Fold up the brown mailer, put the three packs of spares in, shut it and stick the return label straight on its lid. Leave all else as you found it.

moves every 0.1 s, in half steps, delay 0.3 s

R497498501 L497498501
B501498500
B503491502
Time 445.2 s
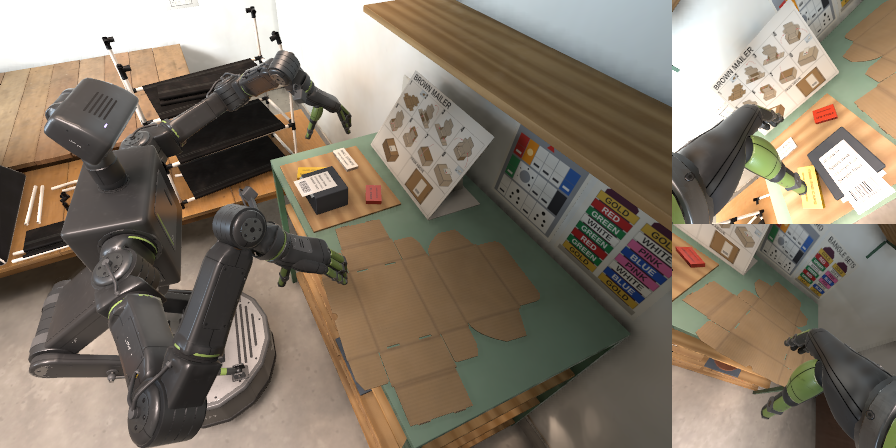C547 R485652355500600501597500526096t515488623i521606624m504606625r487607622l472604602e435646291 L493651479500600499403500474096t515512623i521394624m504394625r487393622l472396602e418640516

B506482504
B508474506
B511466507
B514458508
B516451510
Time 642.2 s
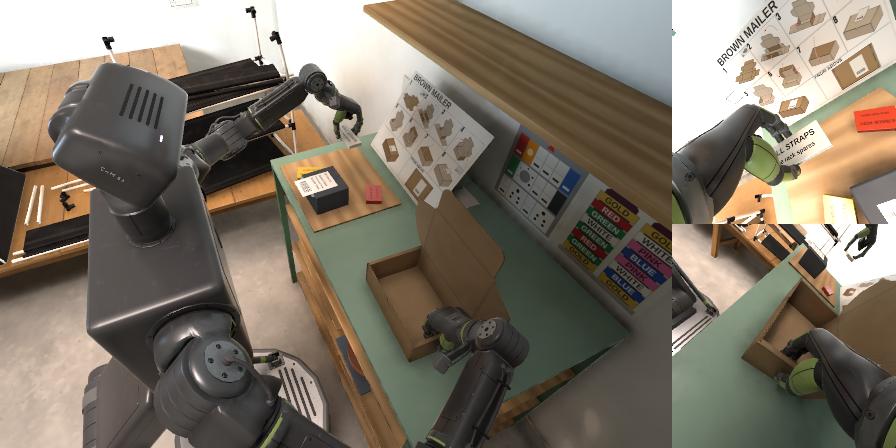C547 R554693338501600501460500592005t515538624i524559625m506558624r490543555l478542551e521655260 L510666497501600501409502458040t515490624i524435625m506435625r490457556l478459551e421648464

L521506387498502499500
L521506387
L521504387
L520504389
L520504389500502500500
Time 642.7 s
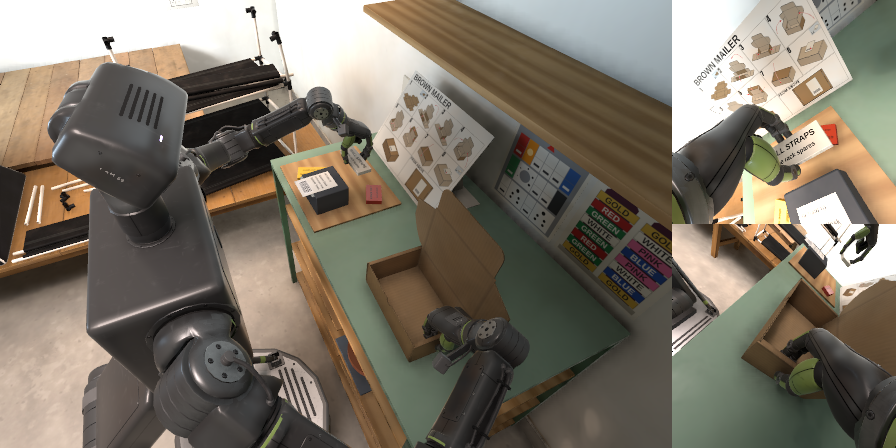C547 R554693338501600501460500592005t515538624i524559625m506558624r490543555l478542551e521655260 L515669467502600501409502459040t515490624i524435625m506435625r490457556l478459551e424654461

L521506387
L520504389
L520504389498502499500
L525504388
L530502390499502502500
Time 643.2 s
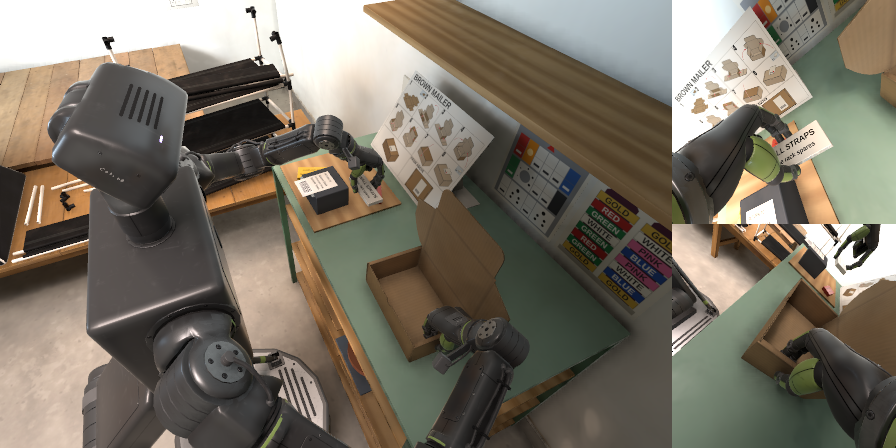C547 R554693338501600501460500592005t515538624i524559625m506558624r490543555l478542551e521655260 L521671440502600501409502460040t515490624i524435625m506435625r490457556l478459551e434659455

L534498391500504500500
L535498394
L536498392500502500500e571496437
L538496392500502500500
L537498394500502500500e566480440
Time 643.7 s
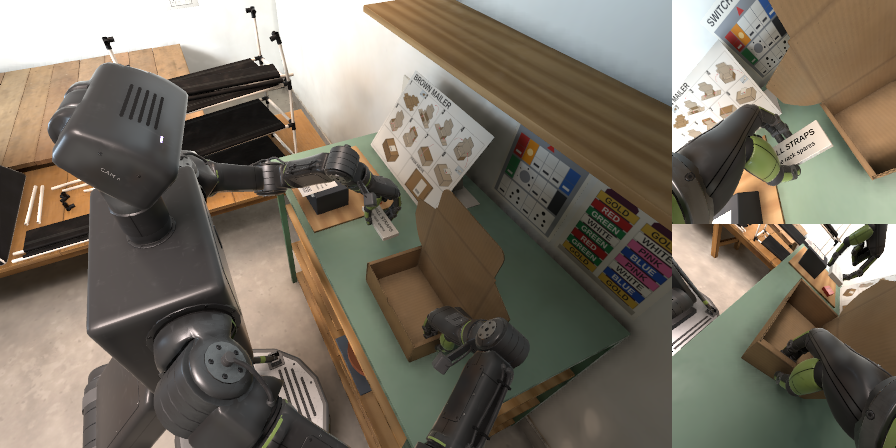C547 R554693338501600501460500592005t515538624i524559625m506558624r490543555l478542551e521655260 L529672411502600501408502462040t515490624i524435625m506435625r490457556l478459551e453664442

L536500392500504500500e564462452
Rt501509497i499497499 L534506397e559450463
L528536423e538458481
L516572451e511488491
L508598477e489522496
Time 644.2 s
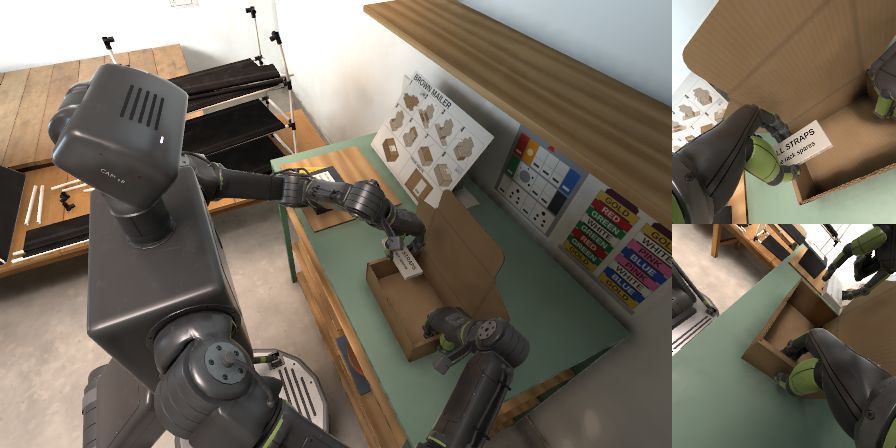C547 R554693338501600501460499592005t515538624i524559625m506558624r490543555l478542551e521655260 L540672382501600501407501464040t515490624i524435625m506435625r490457556l478459551e471659427

L500604494e475542498
L497584503e475538500
L497556503e483524501
L499538502
L497530501
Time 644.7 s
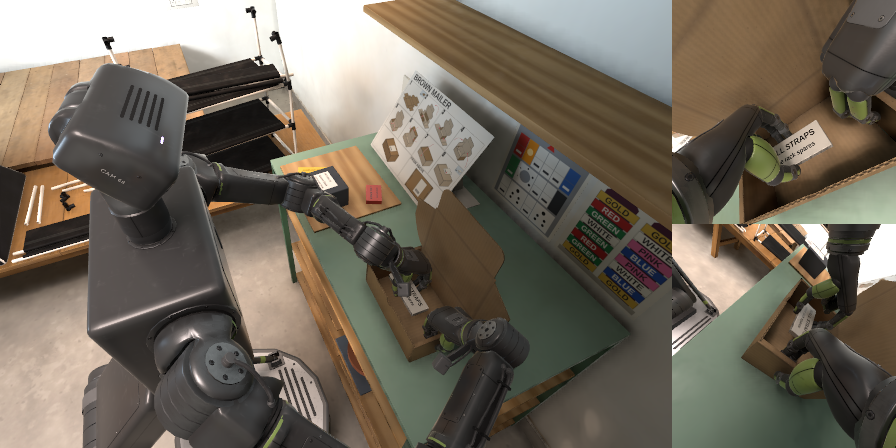C547 R554693338501600501460499592005t516538624i523559625m506558624r490543555l478542551e521655260 L544694373501600501407501464040t515490624i524435625m506435625r490457556l478459551e474658423

L497516501
hold
hold
hold
hold
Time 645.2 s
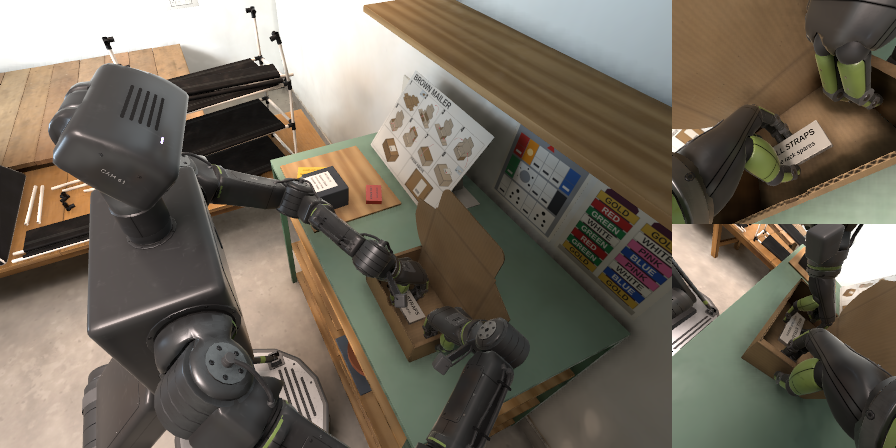C547 R554693338501600501460499592005t516538624i523559625m506558624r490543555l478542551e521655260 L544702373501600501407501464040t515490624i524435625m506435625r490457556l478459551e471663422

hold
L497500503
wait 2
L499498502
hold
Lt501487499i499507498m500505498
Lt500496500i500502500m500502500
Lt500501500i500499500m500499500
Lt500503500i500497500m500497500
Lt500505500i500495500m500495500
Lt500506499i500483499m500483499r500502504l500500503
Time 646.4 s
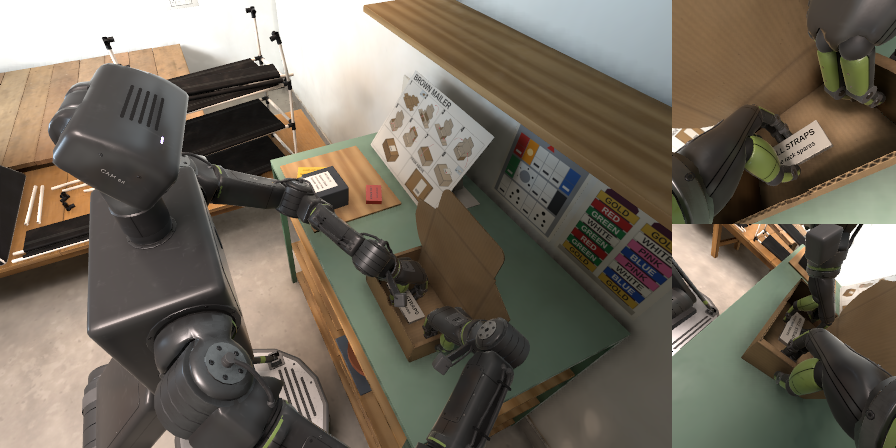C547 R554693338501600501460499592005t516538624i523559625m506558624r490543555l478542551e521655260 L543702374501600501407501464041t515490624i524434626m506434626r490457556l478459551e471663423

Lt500502500i500486500m500486500r500501504l500501503
Lt500496500m500491499r500502507l501502506
L497494501t500492501i499498500r500500504l500501503
L497474501r500500503l500500503
L497448501i500501500r500500502l500500502
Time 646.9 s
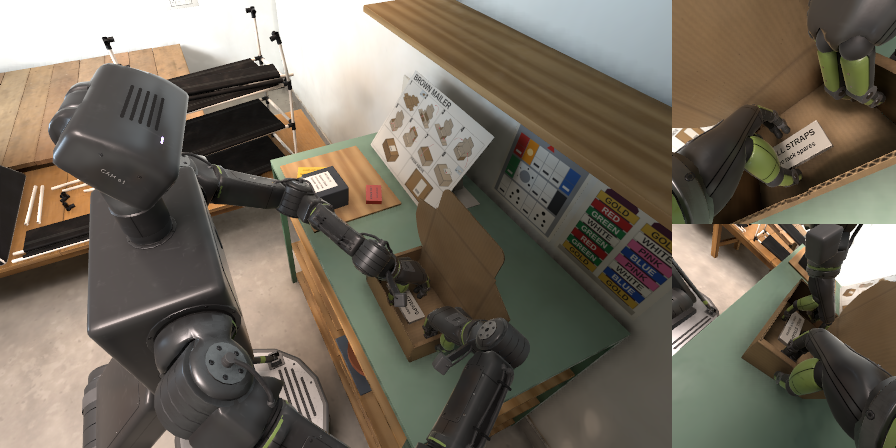C547 R554693338501600501460499592005t516538624i523559625m506558624r490543555l478542551e521655260 L544702374501600501407501464062t515496624i524419625m506419625r490458559l478459554e471663423

L498424499t500498500r500500502
L499406502r500500502e523460506
L496398507l501500501e524452510
L490400518500502500500t500506500i500493500m500494501r500501501e519442525
L473430548500506500500t500519500i500481500m500482501e496440562
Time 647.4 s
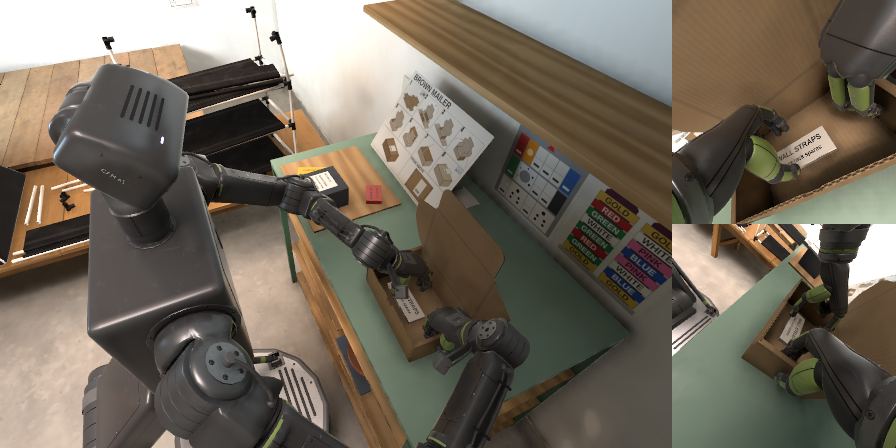C547 R554693338501600501460499592005t516538624i523559625m506558624r490543555l478542551e521655260 L543692373501600501407502464055t515488625i524419626m506418625r490459564l478460558e473660423

L456462580500508500500t500523498i500477498m500476500r500501501l500501501e465456587
L449486597499508502500i500483498
L448494599499508502500
L447502596499508502500m500498500
L447500596500508500500
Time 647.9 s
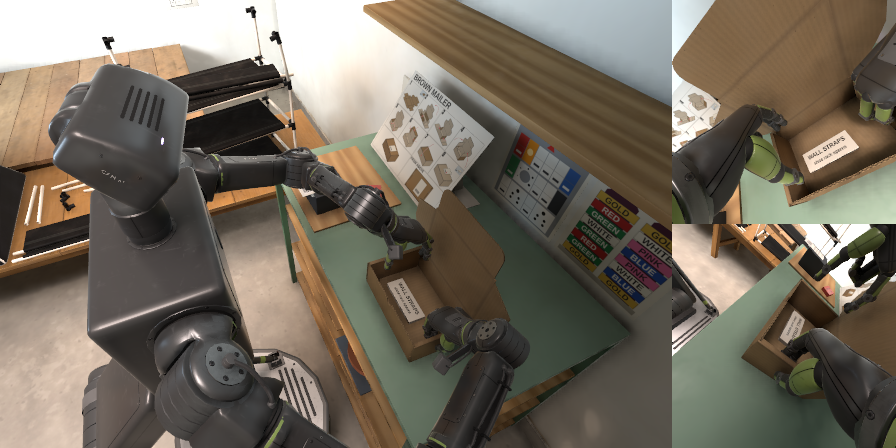C547 R554693338501600501460499592005t516538624i523559625m506558624r490543555l478542551e521655260 L537672386502600501405502468094t515507624i524398625m506398626r490460566l479461559e469646440

L449500597499508502500
L448498599499508502500
L448498599502510501500
L447500596502510501500
L450500595499508502500
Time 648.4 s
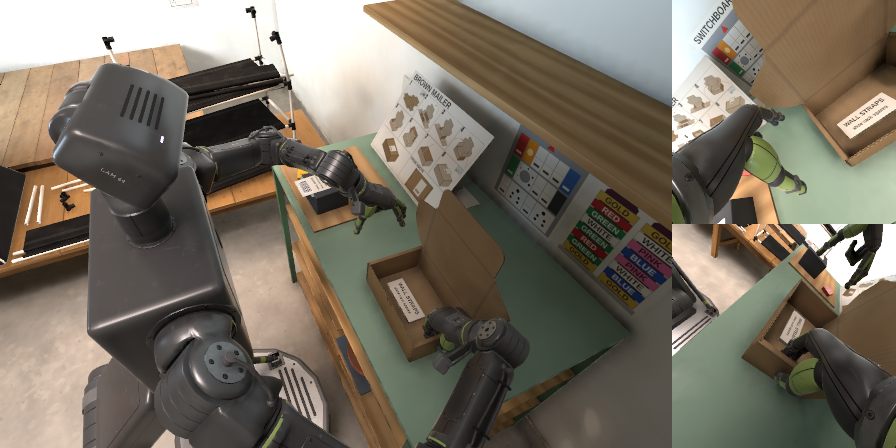C547 R554693338501600501460499592005t516538624i523559625m506558624r490543555l478542551e521655260 L523672411501600500403501475096t515512623i524394624m506393625r490460566l478461560e444645459

L449500597499508502500
L449500597500508500500
L448498594500508500500
L448498594499508502500
L450498595499508502500
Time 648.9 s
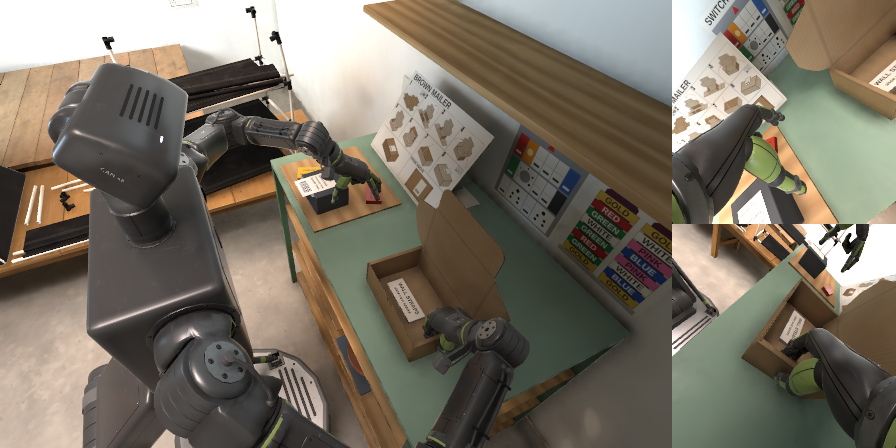C547 R554693338501600501460500592005t516538624i523559625m506558624r490543555l478542551e521655260 L510672435501600501402501482096t515512623i524394624m506394625r490460566l478461560e420639467

L449500597500508500500
L449500597500510500500
L450498595500510500500
L450498593499508502500
L448502594499508502500
